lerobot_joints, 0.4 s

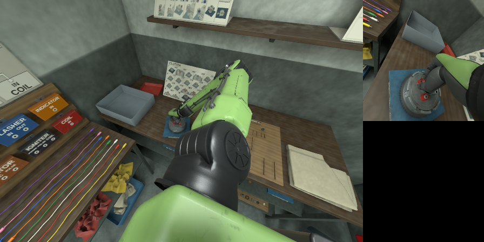R joints -53 85 98 -20 101, 337 -517 96, 0 1 -100, 94 -34 0, 4, tips 15 34 125, 15 61 126, 7 44 66, -10 42 59. Torso joints 869. Base. Head -66 52. Camera 81 -69 767, 25 -56 -79, -91 -41 0
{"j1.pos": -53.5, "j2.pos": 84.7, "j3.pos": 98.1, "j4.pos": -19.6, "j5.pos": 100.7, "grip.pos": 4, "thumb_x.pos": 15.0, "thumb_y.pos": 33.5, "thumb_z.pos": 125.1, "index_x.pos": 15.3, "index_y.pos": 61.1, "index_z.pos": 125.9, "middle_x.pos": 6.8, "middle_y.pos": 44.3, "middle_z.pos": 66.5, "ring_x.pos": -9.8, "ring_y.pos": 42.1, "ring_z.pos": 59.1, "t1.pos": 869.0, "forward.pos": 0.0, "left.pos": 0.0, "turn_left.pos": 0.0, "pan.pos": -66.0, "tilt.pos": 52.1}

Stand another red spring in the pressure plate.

{"j1.pos": -53.5, "j2.pos": 84.8, "j3.pos": 98.2, "j4.pos": -19.7, "j5.pos": 100.8, "grip.pos": 0, "thumb_x.pos": 15.7, "thumb_y.pos": 41.2, "thumb_z.pos": 123.3, "index_x.pos": 16.3, "index_y.pos": 54.4, "index_z.pos": 124.0, "middle_x.pos": 6.7, "middle_y.pos": 44.3, "middle_z.pos": 66.3, "ring_x.pos": -9.8, "ring_y.pos": 42.2, "ring_z.pos": 59.1, "t1.pos": 863.0, "forward.pos": 0.0, "left.pos": 0.0, "turn_left.pos": 0.0, "pan.pos": -66.0, "tilt.pos": 52.1}
